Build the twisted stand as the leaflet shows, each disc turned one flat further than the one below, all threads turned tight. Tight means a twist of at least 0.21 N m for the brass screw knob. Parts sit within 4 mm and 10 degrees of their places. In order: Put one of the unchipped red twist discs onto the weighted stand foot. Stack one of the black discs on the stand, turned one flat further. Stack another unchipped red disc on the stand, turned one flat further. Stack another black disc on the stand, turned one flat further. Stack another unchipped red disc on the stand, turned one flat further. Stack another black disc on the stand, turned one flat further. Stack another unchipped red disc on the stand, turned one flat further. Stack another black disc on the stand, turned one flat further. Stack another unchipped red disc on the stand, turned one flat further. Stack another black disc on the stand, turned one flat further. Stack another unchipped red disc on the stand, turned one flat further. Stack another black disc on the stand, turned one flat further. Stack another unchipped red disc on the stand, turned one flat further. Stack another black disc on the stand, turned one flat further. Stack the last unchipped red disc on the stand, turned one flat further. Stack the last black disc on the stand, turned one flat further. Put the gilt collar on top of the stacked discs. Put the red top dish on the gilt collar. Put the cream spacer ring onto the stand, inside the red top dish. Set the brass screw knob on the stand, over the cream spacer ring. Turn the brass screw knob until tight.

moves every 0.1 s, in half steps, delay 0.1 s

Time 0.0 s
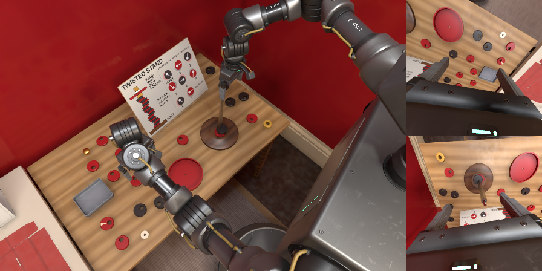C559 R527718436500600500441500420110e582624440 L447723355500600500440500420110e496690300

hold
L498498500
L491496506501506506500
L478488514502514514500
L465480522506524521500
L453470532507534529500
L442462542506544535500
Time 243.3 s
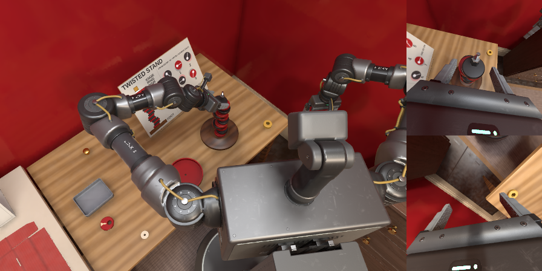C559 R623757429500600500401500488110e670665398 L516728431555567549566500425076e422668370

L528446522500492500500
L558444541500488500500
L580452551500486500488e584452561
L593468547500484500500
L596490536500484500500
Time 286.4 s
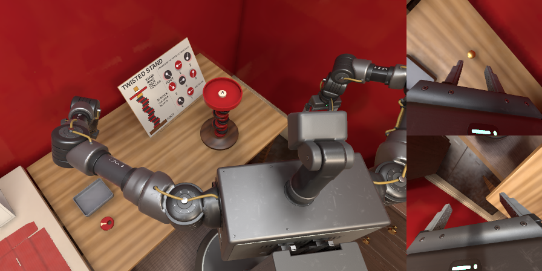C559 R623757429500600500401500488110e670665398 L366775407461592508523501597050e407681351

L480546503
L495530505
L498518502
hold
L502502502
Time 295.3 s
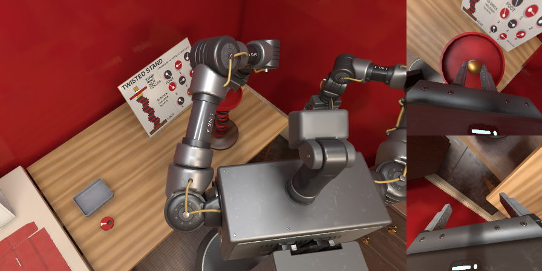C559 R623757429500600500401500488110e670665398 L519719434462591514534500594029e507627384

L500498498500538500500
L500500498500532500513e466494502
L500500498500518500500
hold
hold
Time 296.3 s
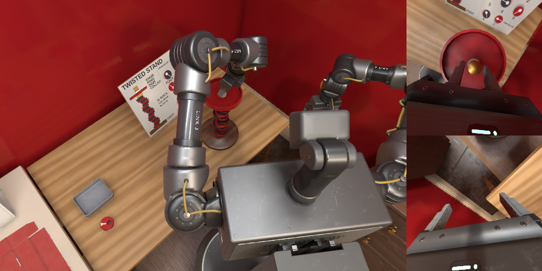C559 R623757429500600500401500488110e670665398 L519719434481597512554500584042e491626386

L500502500478500465500
L502502500485494474500
L502500500493460485500
L500500498497420494500
L500500498500400498500
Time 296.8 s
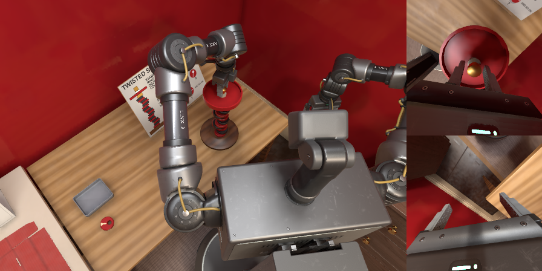C559 R623757429500600500401500488110e670665398 L519720434500600500529500596042e479631388

L500502500500396500500
L500500500500396500500e495516507
L500500500500396500500e500502502
L500498500500394500500e502498500
L500498498500396500500e502498500
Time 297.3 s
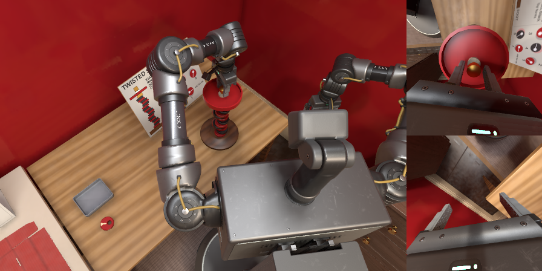C559 R623757429500600500401500488110e670665398 L519720434500600500440500580042e478635390

L500500498500396500500e500502500
L500500500500400500500e502498500
L500500500500426500500
L500498500500454500460
L500500500500478500460
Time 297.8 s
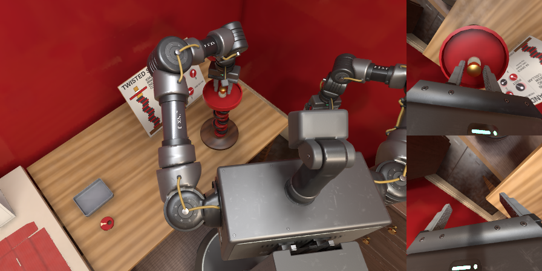C559 R623757429500600500401500488110e670665398 L519720434500600500402500520042e478635390

L500500500500492498460
L500500498500500500468
L498500498500510500500
L498500500500550500500e505486493
L498500500500594500500
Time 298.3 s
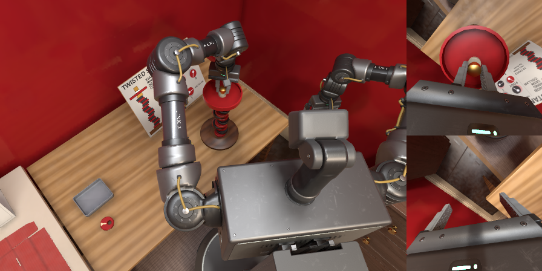C559 R623757429500600500401500488110e670665398 L519720434500600500405500530029e478634389

L498500500500620500500
L498500500500626500500e514470487
L500500500500626500500
L500500498500626500500
L500500498500626502500e509486492
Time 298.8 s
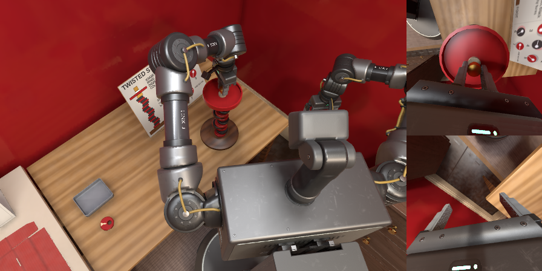C559 R623757429500600500401500488110e670665398 L519720434500600500482500598029e481628387

L500500498500626502500e504494497
L498500498500626500500e500502502
L498500498500626500500e500500500
L498500498500624502500e500502500
L498500498500626502500e500502500
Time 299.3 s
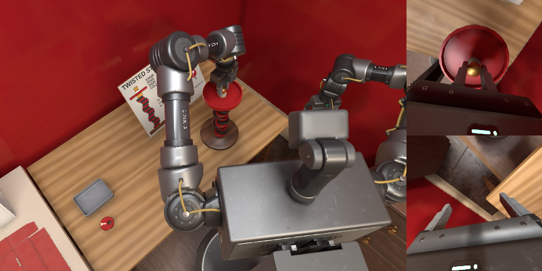C559 R623757429500600500401500488110e670665398 L519720434500600500580500560029e482627386

L498500498500626500500
L498500498500624500500e502498500
L498502498500624500500e496504503
L498500498500624500500e498502502
L498500498500626500500e500500500
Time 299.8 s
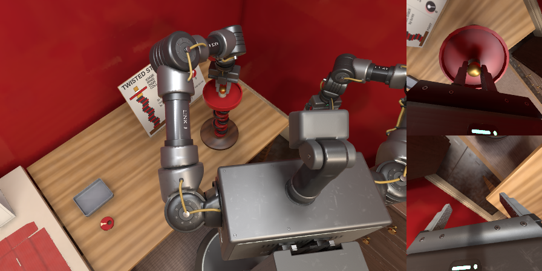C559 R623757429500600500401500488110e670665398 L519720434500600500589500454029e482627386

L498502498500626500500e498502500
L498502498500626500500e498502500
L498502498500626500500e500498498
L498502498500624500500e500500500
L498502498500626500500e498500500
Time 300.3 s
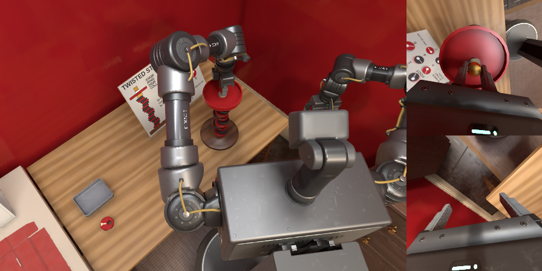C559 R623757429500600500401500488110e670665398 L519720434500600500498500400029e482627386

L498502498500626500500e500496498
L498502498500618500500
L498500498500576500500
L498500498500530500500
hold
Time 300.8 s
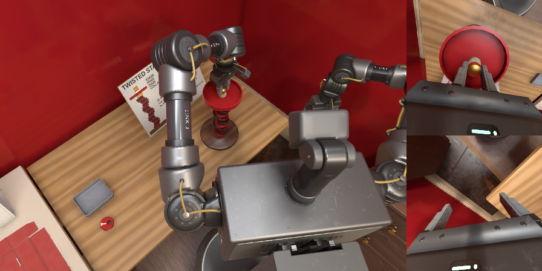C559 R623757429500600500401500488110e670665398 L519720434500600500428500430029e484625385

hold
L498500498500500500513
hold
hold
hold
L500500502500490500500
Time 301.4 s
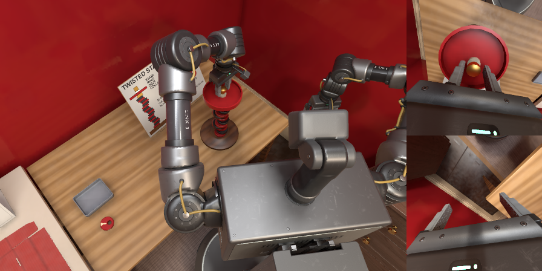C559 R623757429500600500401500488110e670665398 L519720434500600500428500431042e483625385

L500500502500452500500
L500500500502408500500
L500500500502384500500
L500500498500378500500
L500500498500378500500
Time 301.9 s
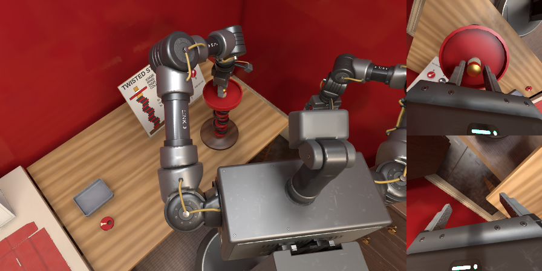C559 R623757429500600500401500488110e670665398 L519720434500600500484500401042e480630388

L500500500500380500500
L500500500500380500500
L500500500500378500500e493516505
L500502500500378500500e496508503
L500500500500378500500e500500500
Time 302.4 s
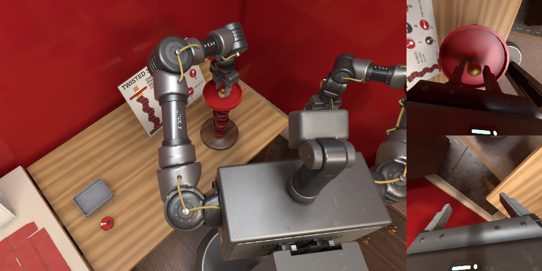C559 R623757429500600500401500488110e670665398 L519720434500600500579500439042e478635390

L500500500500380500500e498502500
L500500498500378500500e500498498
L500500500500378500500e498500498
L500498500500380500500e498502500
L500500500500378500500e500500500
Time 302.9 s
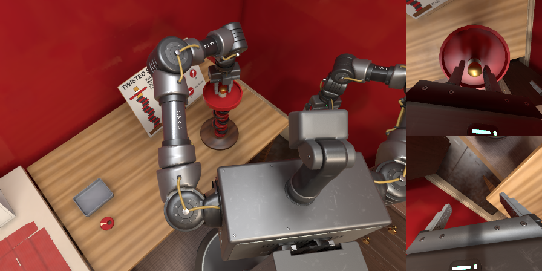C559 R623757429500600500401500488110e670665398 L519720434500600500591500541042e478635390

L500500498500378500500e500498498
L500500498500378500500e500498498
L500498500500378500500e500500500
L500500500500378500500e500502502
L500500500500378500500e502498500
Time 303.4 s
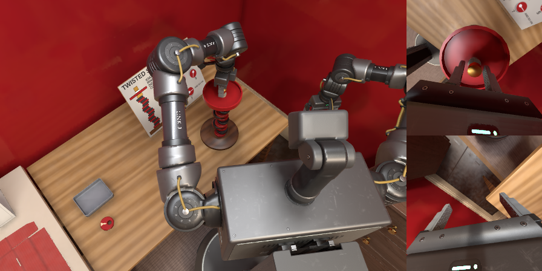C559 R623757429500600500401500488110e670665398 L519720434500600500507500600042e478635390

L500500500500378500500e500502500
L500500500500378500500e500500500
L500500500500378500500e498502500
L500500498500386500500e500500500
L500500498500416500500
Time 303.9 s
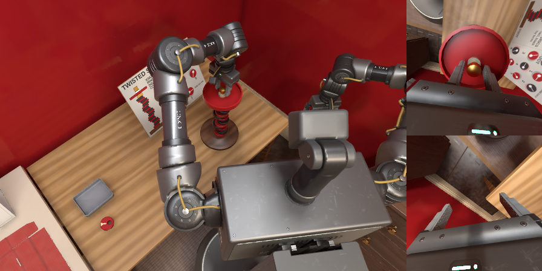C559 R623757429500600500401500488110e670665398 L519720434500600500415500553042e478635390

L500500500500450500460
L500500500500478500460
L500500500500494500460
L498498500500500500471
L498498500500508500500
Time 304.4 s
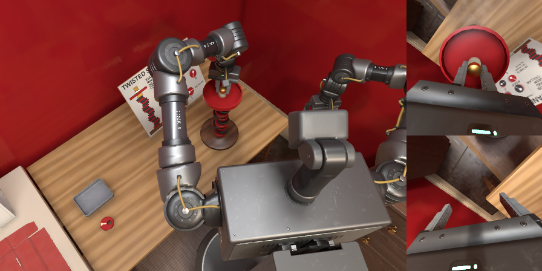C559 R623757429500600500401500488110e670665398 L519720434500600500403500524029e478636390

L498498500500550500500
L498500500500596500500e507478491
L500500500500620500500
L500500500500626500500e512470486
L500500500500626500500
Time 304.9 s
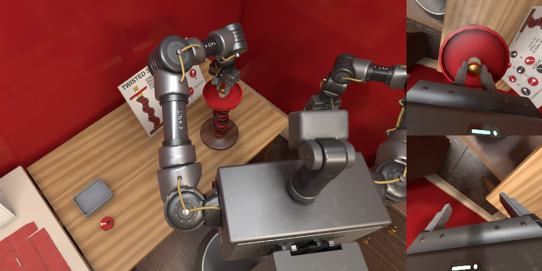C559 R623757429500600500401500488110e670665398 L519720434500600500438500578029e480631388

L500500500500626500500
L500498498500626500500
L500498498500626500500e507488495
L500500498500624500500e502496498
L500498498500624500500e500502502
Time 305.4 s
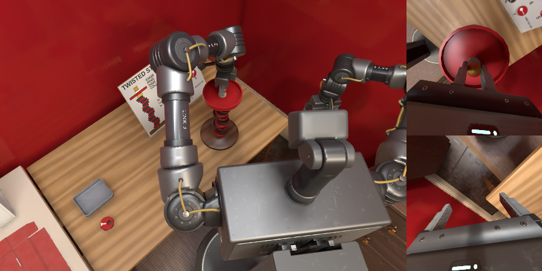C559 R623757429500600500401500488110e670665398 L519720434500600500543500590029e482627386

L500500498500626502500e500500500
L500500498500626500500e502498500
L500500498500626502500e502498500
L498500498500626502500e500502500
L498500498500624500500e500500500
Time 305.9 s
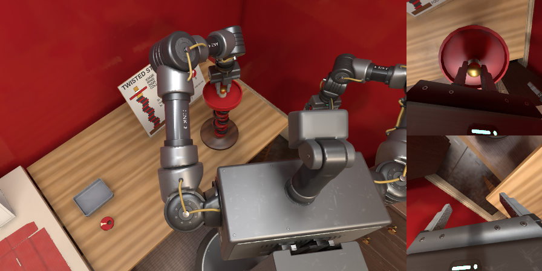C559 R623757429500600500401500488110e670665398 L519720434500600500600500501029e482627386

L498500498500624502500e502498500
L498500498500626502500e502500500
L498500498500626502500e498504502
L498500498500626502500e500500500
L498500498500626502500e500500500
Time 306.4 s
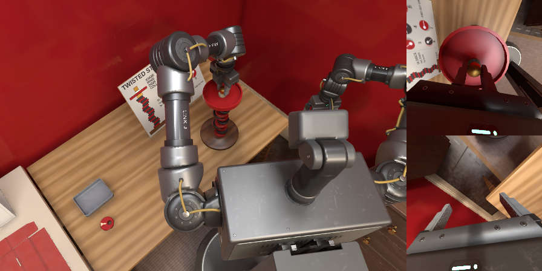C559 R623757429500600500401500488110e670665398 L519720434500600500546500411029e482628387

L498500498500624502500e500502500
L498500498500626500500
L498500498500626500500
L498500498502616500500
L498498498502576500500
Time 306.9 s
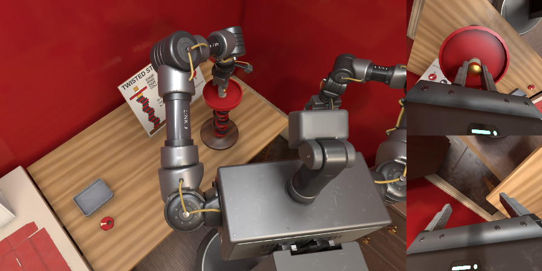C559 R623757429500600500401500488110e670665398 L519720434500600499441500420029e484625385

L498498500502530500500
hold
hold
L498498500500500500513
hold
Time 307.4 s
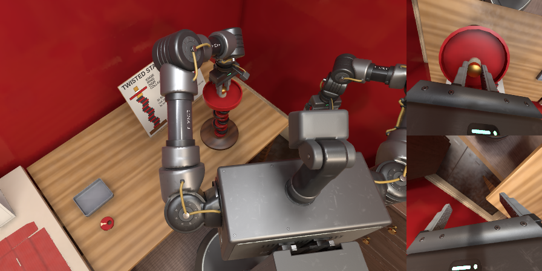C559 R623757429500600500401500488110e670665398 L519720434500600499423500436029e485624385

hold
hold
L500500498502490500500
L500500500502450500500
L500500500500408500500
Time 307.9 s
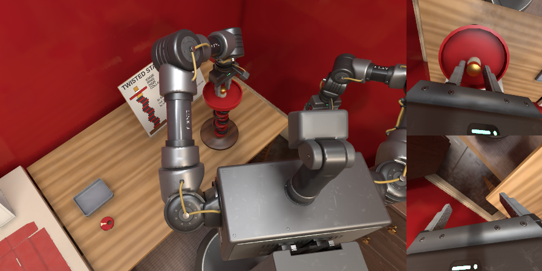C559 R623757429500600500401500488110e670665398 L519720434500600500440500420042e484625385

L500500500500384500500
L500502500500378500500
L500502500500378500500
L500500500500378500500
L500498500500378500500
